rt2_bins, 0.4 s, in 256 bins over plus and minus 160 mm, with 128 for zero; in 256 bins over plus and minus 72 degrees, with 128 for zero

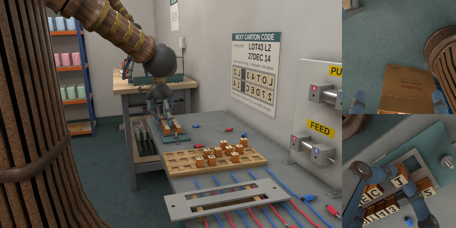R 353 388 868, 0 -1 -100, 92 38 0, 15, tips 0 -17 178, 115 0 177, 0 18 178, -115 0 177. L 211 744 1023, 0 0 -100, 93 -38 0, 195, tips 0 110 179, 110 0 179, 0 -110 179, -110 0 179. Base. Camera 413 -862 1271, -1 96 -30, 100 -1 -5

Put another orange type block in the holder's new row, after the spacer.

0 128 128 124 128 128 128 255 128 128 128 128 128 128 128 128 128 128 128 128 128 128 128 128 128 128 0 128 128 128 128 128 128 128 128 128 128 128 128 128 128 128
